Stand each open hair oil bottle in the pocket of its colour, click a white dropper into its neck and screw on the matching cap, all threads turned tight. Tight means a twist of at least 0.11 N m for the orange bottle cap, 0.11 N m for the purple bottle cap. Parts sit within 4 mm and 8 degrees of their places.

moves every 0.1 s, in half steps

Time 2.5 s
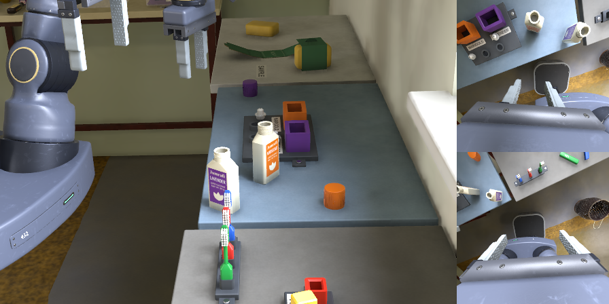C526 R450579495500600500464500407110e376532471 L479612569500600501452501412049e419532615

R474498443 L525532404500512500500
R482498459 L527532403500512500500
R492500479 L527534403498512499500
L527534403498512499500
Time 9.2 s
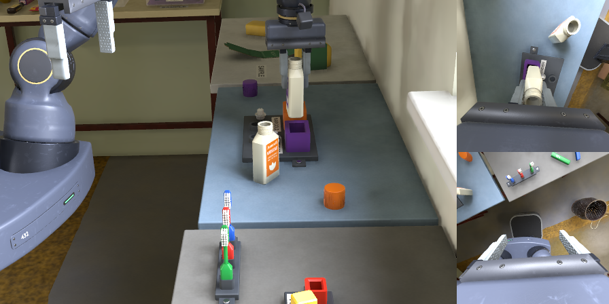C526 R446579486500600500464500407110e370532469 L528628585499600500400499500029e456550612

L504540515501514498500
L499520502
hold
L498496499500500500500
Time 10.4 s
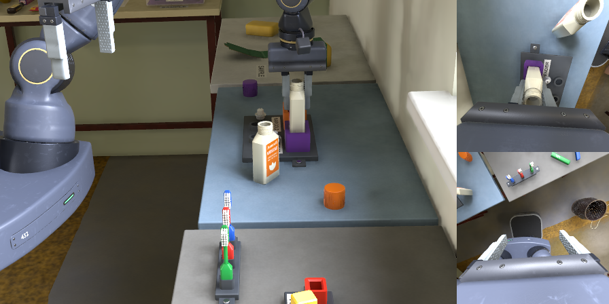C526 R446579485500600500464500407110e370532469 L529639586500600500400500505029e459553613

L498538501
L498530501
L498514501
hold
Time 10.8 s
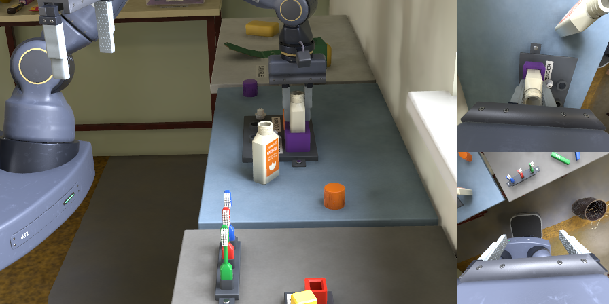C526 R446579485500600500464500407110e370532469 L529644586500600500400500505029e461555613

hold
L498498501
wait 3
L498498499500500500520
hold
hold
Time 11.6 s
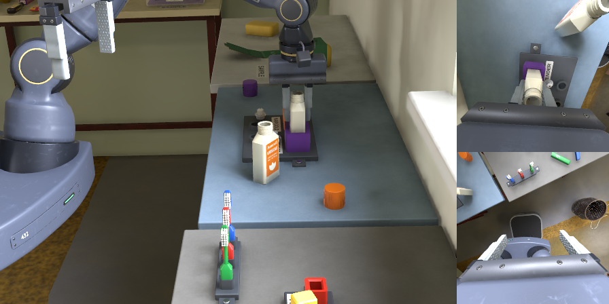C526 R446579486500600500464500407110e370532469 L529644586500600500400500505036e461555613

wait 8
L498498499
hold
hold
L498480499
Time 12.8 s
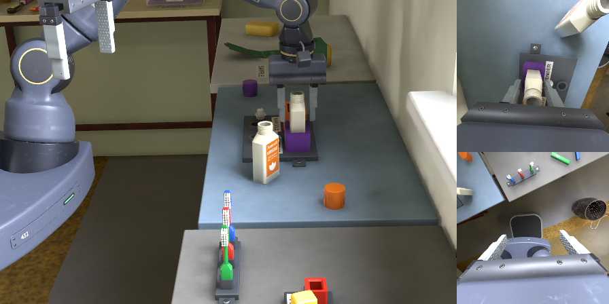C526 R446579485500600500464500407110e370532469 L529644586500600500400500505049e461555613

L498460499
L498432499
L498410499500496500500
L494400493500474500500
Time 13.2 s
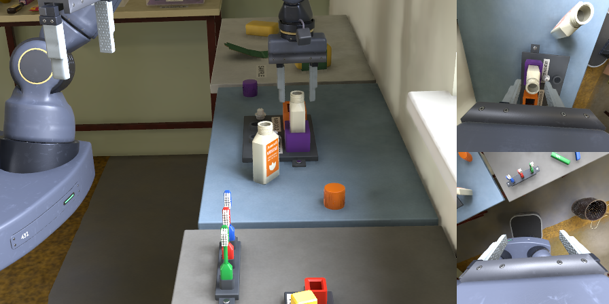C526 R446579486500600500464500407110e370532469 L529631586500600500400500503049e458551612

L487404485500452500523
L471446456500442500500
L459486428500440500500
L451514416501438502500
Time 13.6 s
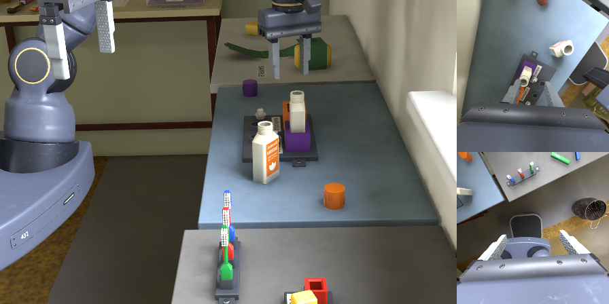C526 R446579486500600500464500407110e370532469 L523619576500600500407500463049e453546608

L451526416500440500500
L449530417500442500500
L454530424500446500500
L468530447500462500500
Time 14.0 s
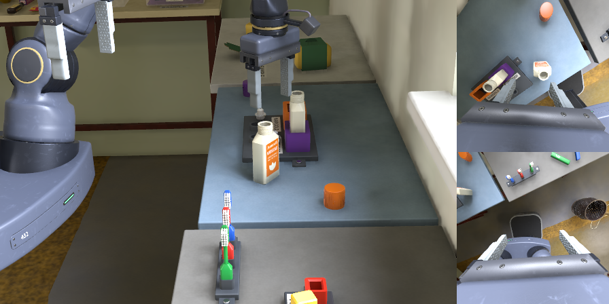C526 R446579485500600500464500407110e370532469 L513625559500600501431500428072e451543601

L481528468498478501500
L490516486498490501500
hold
hold
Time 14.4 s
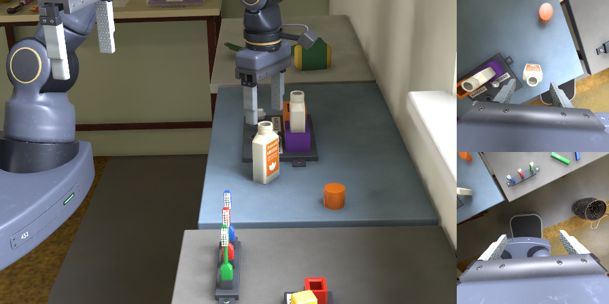C526 R446579485500600500464500407110e370532469 L511629554500600500439500421072e452543599

hold
L498512501
L498530501
L498544501
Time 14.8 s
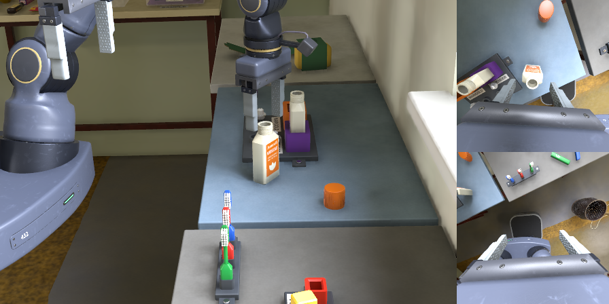C526 R446579485500600500464500407110e370532469 L511633554500600500439500421072e453544599

L498554501
L498556501
L498552501
L498538501
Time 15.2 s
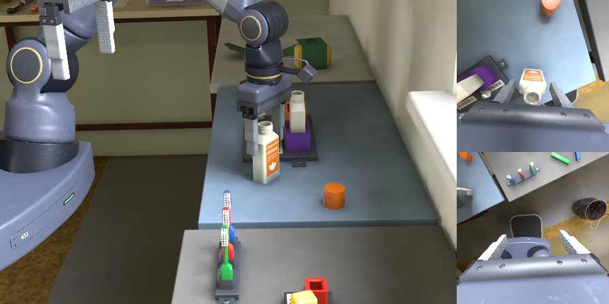C526 R446579485500600500464500407110e370532469 L511645554499600500439500421072e457547597

L498524501
L496512501
hold
hold
L500498500499500498475
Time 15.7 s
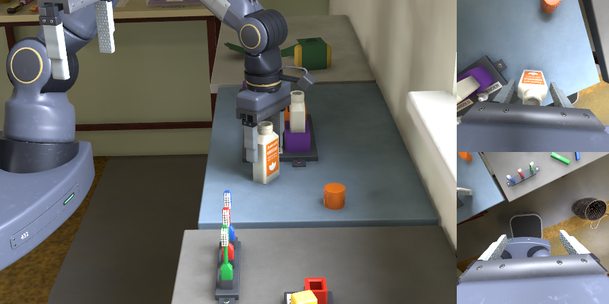C526 R446579485500600500464500407110e370532469 L510648554500600500439500421072e458548597

hold
L498498501500500500500
hold
hold
hold
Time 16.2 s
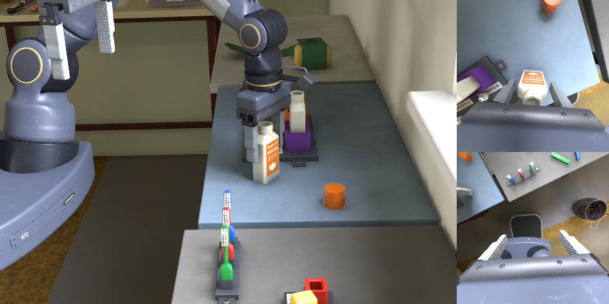C526 R446579485500600500464500407110e370532469 L510648554500600500439500421071e458548597

hold
hold
hold
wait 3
L498478501500496500500
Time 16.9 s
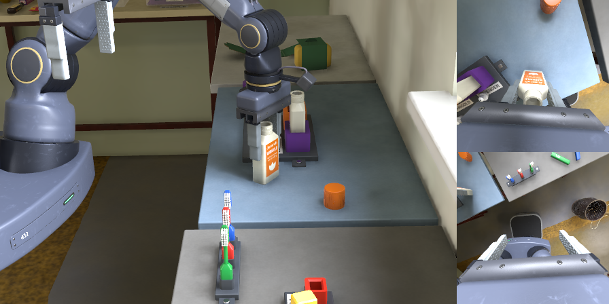C526 R446579485500600500464500407110e370532469 L510648554500600500439500421052e458548597

L498456501500492500500
L498428501500486500500
L499408504500482500500
L505396517500478500500
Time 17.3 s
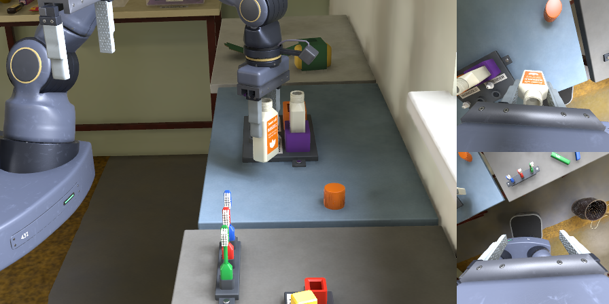C526 R446579485500600500464500407110e370532469 L511633555500600500447500415052e453544598

L509404533500478500500
L516418556500478500500
L521438575500478500500
L527458588500478500500
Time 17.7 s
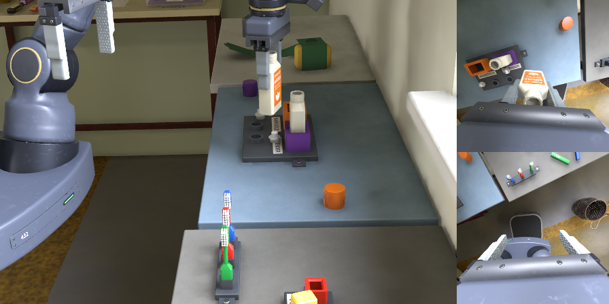C526 R446579485500600500464500407110e370532469 L514617564500600500460500408052e447540603

L529476596502478499500
L530486600502478499500
L530490600500478500500
L528494600500478500500e511514526
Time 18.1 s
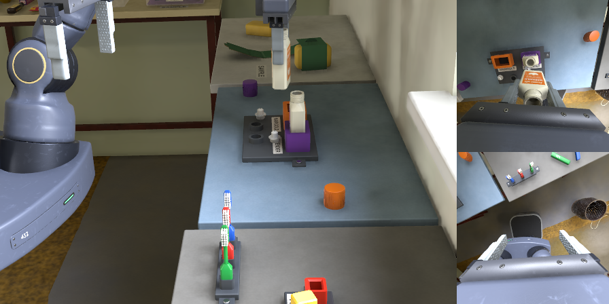C526 R446579485500600500464500407110e370532469 L521612588500600500478500402052e446541608

L530502600502478499500
L529522594502480499500
L526544584500482500500
L518566564500488500500
